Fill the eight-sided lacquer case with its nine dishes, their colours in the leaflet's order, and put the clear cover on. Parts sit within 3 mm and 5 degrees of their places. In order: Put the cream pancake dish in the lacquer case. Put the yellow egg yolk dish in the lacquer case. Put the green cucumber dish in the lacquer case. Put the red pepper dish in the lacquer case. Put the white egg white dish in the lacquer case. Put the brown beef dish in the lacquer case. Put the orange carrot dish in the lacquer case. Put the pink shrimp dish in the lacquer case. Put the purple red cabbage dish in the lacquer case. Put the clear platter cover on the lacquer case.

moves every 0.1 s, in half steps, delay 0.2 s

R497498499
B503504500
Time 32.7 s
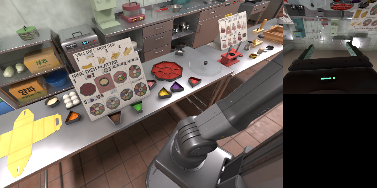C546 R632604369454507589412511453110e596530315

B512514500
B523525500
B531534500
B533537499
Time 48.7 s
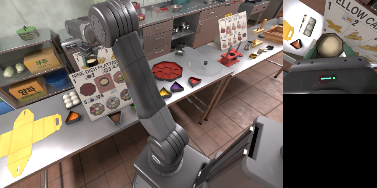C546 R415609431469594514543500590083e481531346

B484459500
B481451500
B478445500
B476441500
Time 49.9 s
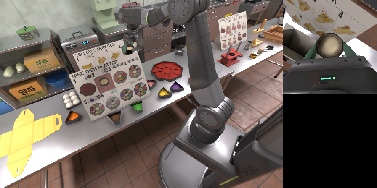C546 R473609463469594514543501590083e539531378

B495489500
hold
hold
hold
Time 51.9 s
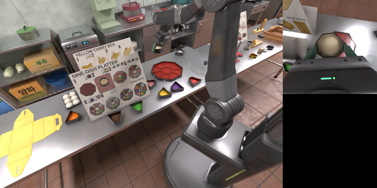C546 R526620476477594526576501565083e564525380

R547604495502520499500
R530600494501512497500
R514588493
R506572495500502500500
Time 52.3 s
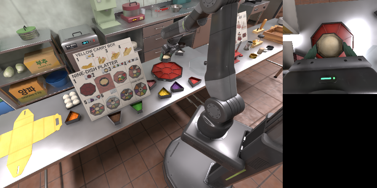C546 R539641476482594529586501551083e565527387

R502550495
R502534495
R501518497
R501508497
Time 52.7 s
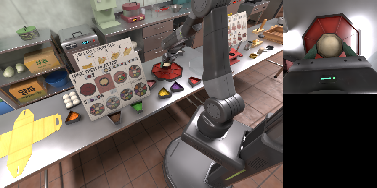C546 R541655475483594529587500549083e562532395

hold
hold
hold
hold
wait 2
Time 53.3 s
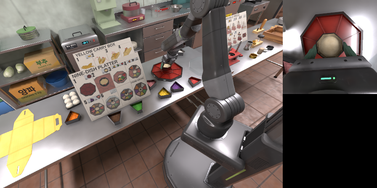C546 R541657475483594529587500549083e561533397

hold
R503498496
R506498495
R509500496
R509504496
R509506496
R505506496
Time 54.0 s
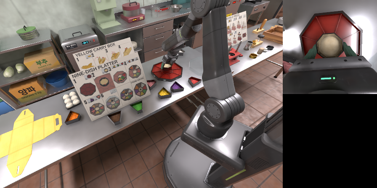C546 R542658475483594529587500549083e562533397

R503508496
R501510497
R501510497
R499508498
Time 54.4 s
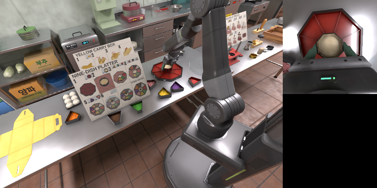C546 R543660475483594529587500549083e562534398

R499508498
R499508498
R501508497
R501508497
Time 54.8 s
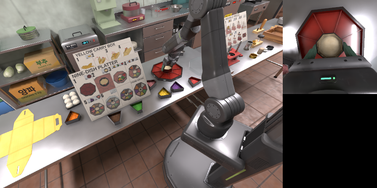C546 R543662475483594529587500549083e561535399

R501508497
hold
hold
R501498497
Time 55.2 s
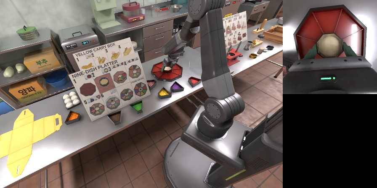C546 R543664475483594529587500549083e560536401

hold
hold
hold
R499498498500500500515
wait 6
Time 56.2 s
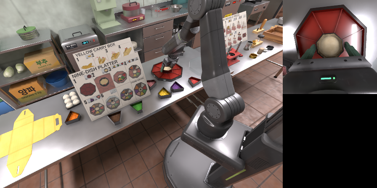C546 R543664475483594529587500549098e560536401

hold
R501490497
R501476497
R500452496
R500436487500498500500
R494434452498484496500
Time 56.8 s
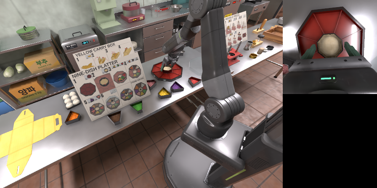C546 R543661475483594529587500549098e561535399

R490446416496470493460
R487464400499458489460
R486480398501448488460
R486492398501444488460
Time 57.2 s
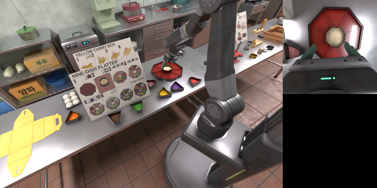C546 R541648463482595526579498561098e565527386

R488496399501444488460
R487498400500444491462
R486498398496442497500
R484502399492442502500
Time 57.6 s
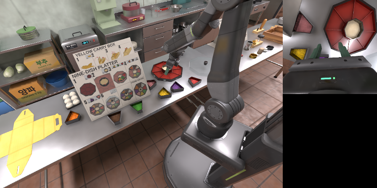C546 R539647441481596520547491588058e568521372

R484504399489444505500
R485508396488446508500
R486510398490452507500
R487518410494468505500
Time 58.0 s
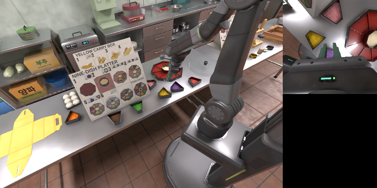C546 R535647419475597505507496600019e572519362

R488524426497484504500
R492526453
R496522478498498501500
R499512494
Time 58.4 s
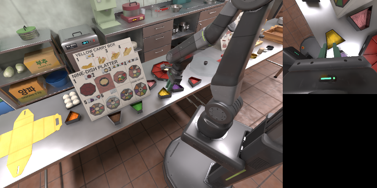C546 R533651402471596497486499599019e573518357

R500504500
hold
hold
hold
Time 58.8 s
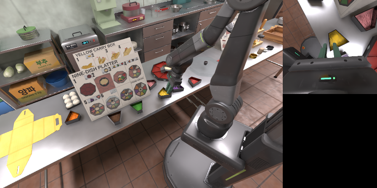C546 R533654400471596496486500599019e571518359

hold
hold
R498500501
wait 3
R504508498
R505516497500498500500
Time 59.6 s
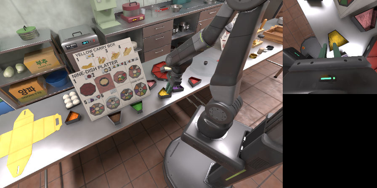C546 R532654400471596496486500599019e571518359

R501526497
R496532495
R492532497
R492528497
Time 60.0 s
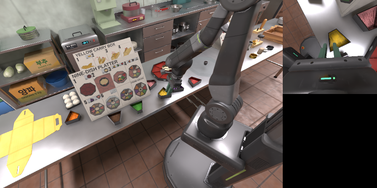C546 R533658400471596496485500599019e568519362

R495520498
R497512499
R499506498
hold
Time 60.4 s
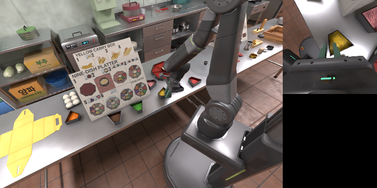C546 R531664400471596496485500599019e562521368

hold
R500498500500500500480
hold
hold
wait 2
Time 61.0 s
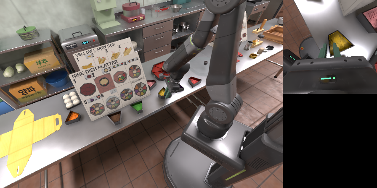C546 R531664400471596496485500599019e561522368

hold
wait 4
R500490500
R502476499
R502452499
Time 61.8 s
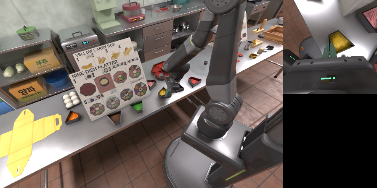C546 R531664400471596496485500599002e561522368

R502434504500504500500
R507430523500518500500
R512438548500536500500
R516458561500550500500
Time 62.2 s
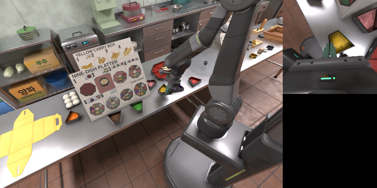C546 R531655400471596496486500599002e570518360

R516476564500558500500
R516488564500562500500
R517492563502562499500
R517496563502562499500
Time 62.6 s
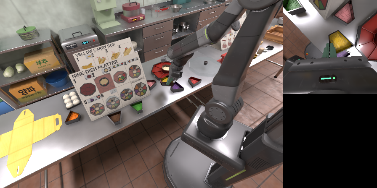C546 R534645412471596505520501598002e576517355

R519498562500562500500
R519500562500562500500
R519500562502562499500
R518502560502562499500
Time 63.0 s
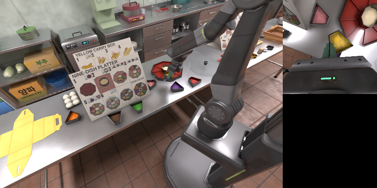C546 R538644426477596517562501579002e574518359

R519504557502560499500
R521506557502556499500
R520508555501552502500
R517514554501540502500
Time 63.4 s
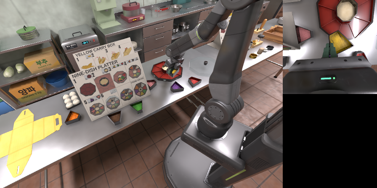C546 R542645439487596526590500543002e570519366

R516520550502526499500
R510524535502514499500
R505522520
R504514507500500500500
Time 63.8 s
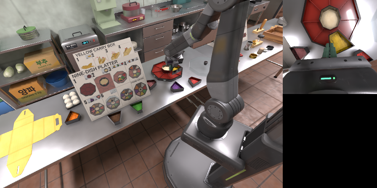C546 R546648451495596529599500515002e566523375

R502506499
hold
hold
hold
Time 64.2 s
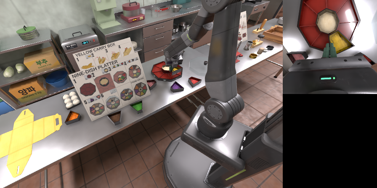C546 R547652453496596529599500513002e564524380

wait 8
R501500497
R501504497
R501508497
R501510497
R502510499
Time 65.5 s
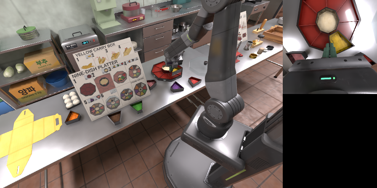C546 R547652453496596529599500513002e564525380

R500510500
R499508498
R501508497
R501510497
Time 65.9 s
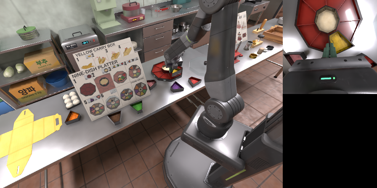C546 R547655453496596529599500513002e563526382

R500510500
R499510498
R501510497
R501510497
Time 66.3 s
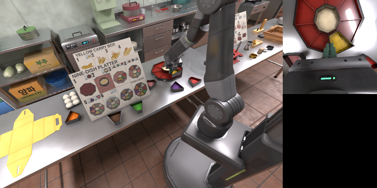C546 R547657453496596529599500513002e562526383

R502510499
R502510499
R501510497
R499510498
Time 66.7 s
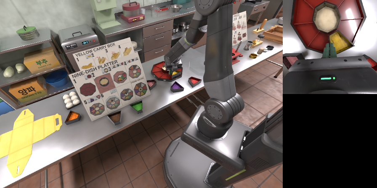C546 R547660453496596529599500513002e561527385

R499510498
hold
R501502497
hold
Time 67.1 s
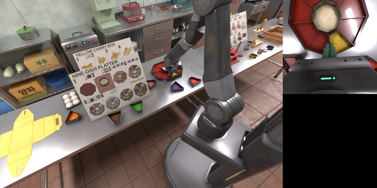C546 R547662453496596529599500513002e560529387

hold
R501498497
hold
hold
hold
R500500500500500500518
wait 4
R501498497
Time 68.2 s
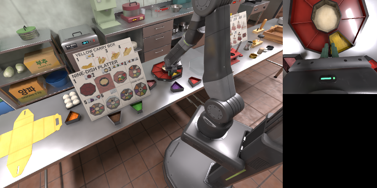C546 R547662453496596529599500513020e560529388

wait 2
R501490497
R499478498
R494458492
R483444479500498500500
